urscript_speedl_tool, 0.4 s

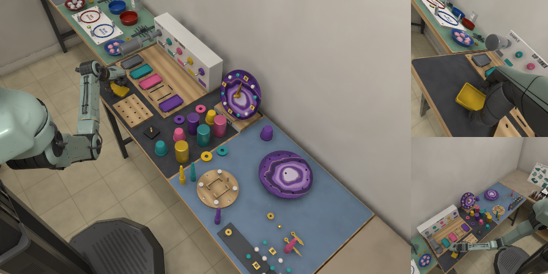R -421 1190 1113, 0 100 0, 48 0 87, 35, tips 20 19 149, 19 93 150, 8 52 89, -13 48 79. Base. Camera 1210, 1 82 57, 100 -1 0

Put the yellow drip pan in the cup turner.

speedl(in_tool([0.000, 0.000, -0.018, 0.00, 0.00, 0.00]), a=5)
rq_move(216)
set_thumb([0.003, 0.026, -0.005])
set_index([0.004, -0.026, -0.006])
set_middle([0.000, 0.000, -0.013])
set_ring([0.000, 0.000, -0.008])
set_base([0.000, 0.000, 0.000])
